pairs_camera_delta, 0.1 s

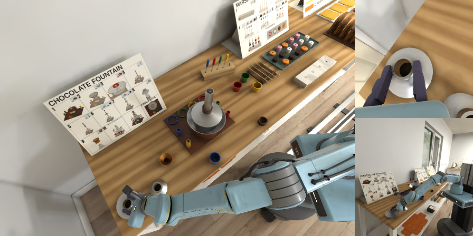R -180 310 681, -77 12 63, 25 -85 46, 38. Camera 1555, -7 -50 -87

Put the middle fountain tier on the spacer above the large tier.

position x=+10 y=-29 z=-24 rotation rx=-0.1 ry=-0.5 rz=-0.9 grip=-38
